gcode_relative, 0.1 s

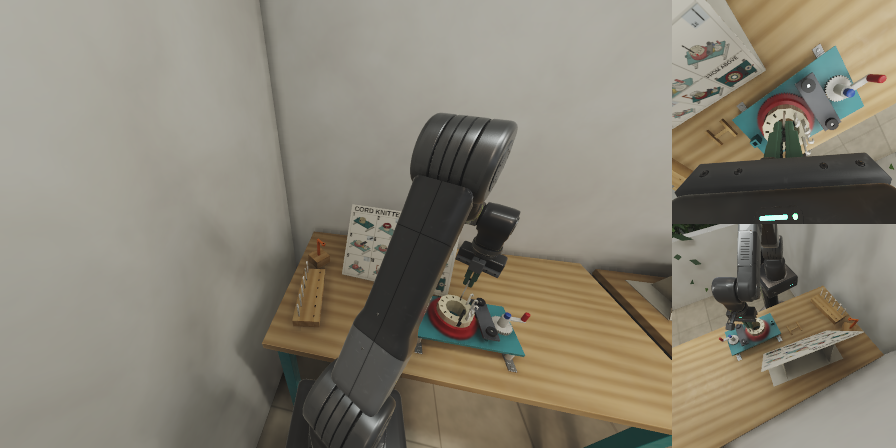R 430 -349 1018, 0 0 -100, -58 -81 0, 4. Base. Camera -81 7 1562, 82 8 -57, 10 -100 0

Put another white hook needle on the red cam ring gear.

G91 G1 X-0.1 Y-0.1 Z-1.9 A0.0 B0.0 C0.0 S0.2
